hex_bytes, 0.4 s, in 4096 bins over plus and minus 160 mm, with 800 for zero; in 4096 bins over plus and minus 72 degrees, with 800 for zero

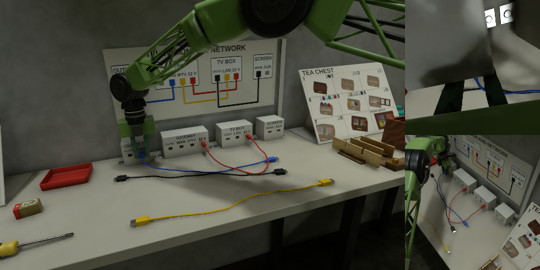R -228 329 691, 0 100 0, 96 0 27, 27. Base. Camera 361, -2 35 94, 100 6 0

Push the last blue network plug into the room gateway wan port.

706A2C6657FB807904BE1800800801
